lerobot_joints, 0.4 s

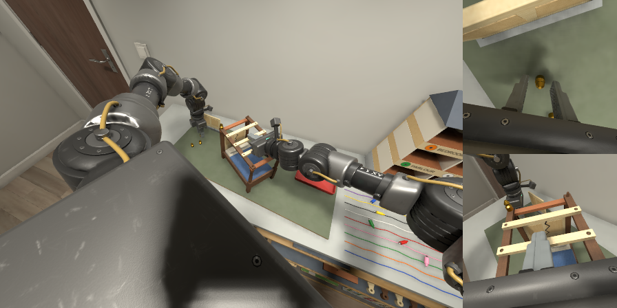R joints 80 -13 -112 78 -4 -15 -89, 470 324 1047, 19 88 -43, 98 -21 0, 0. L joints 75 59 -122 54 -48 18 -99, 441 663 836, -2 0 -100, -21 -98 0, 35. Torso joints 845. Base. Head 46 53. Camera 98 51 1533, 42 43 -80, 72 -69 0
{"right_j1.pos": 79.8, "right_j2.pos": -13.2, "right_j3.pos": -111.8, "right_j4.pos": 78.0, "right_j5.pos": -4.1, "right_j6.pos": -15.1, "right_j7.pos": -88.8, "right_grip.pos": 0, "left_j1.pos": 74.7, "left_j2.pos": 59.3, "left_j3.pos": -122.4, "left_j4.pos": 53.6, "left_j5.pos": -48.3, "left_j6.pos": 18.2, "left_j7.pos": -98.9, "left_grip.pos": 32, "t1.pos": 845.1, "forward.pos": 0.0, "left.pos": 0.0, "turn_left.pos": 0.0, "pan.pos": 46.1, "tilt.pos": 53.1}

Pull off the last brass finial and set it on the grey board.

{"right_j1.pos": 79.4, "right_j2.pos": -14.1, "right_j3.pos": -112.4, "right_j4.pos": 76.1, "right_j5.pos": -6.1, "right_j6.pos": -14.1, "right_j7.pos": -88.1, "right_grip.pos": 0, "left_j1.pos": 85.6, "left_j2.pos": 65.6, "left_j3.pos": -120.8, "left_j4.pos": 68.0, "left_j5.pos": -58.0, "left_j6.pos": 10.9, "left_j7.pos": -96.4, "left_grip.pos": 32, "t1.pos": 844.0, "forward.pos": 0.0, "left.pos": 0.0, "turn_left.pos": 0.0, "pan.pos": 46.0, "tilt.pos": 53.0}
